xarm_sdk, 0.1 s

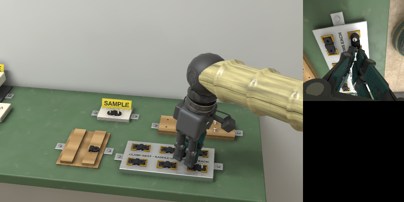R 798 -90 846, 2 17 -99, -98 18 1, 7. Camera -6 -358 1533, 77 34 -54, 41 -91 0
arm.set_servo_cartesian([797.7, -90.3, 845.8, 179.6, 9.7, -100.4])
arm.set_gripper_position(51)

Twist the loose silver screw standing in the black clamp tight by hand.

arm.set_servo_cartesian([804.4, -94.0, 845.4, 179.5, 9.7, -124.4])
arm.set_gripper_position(35)
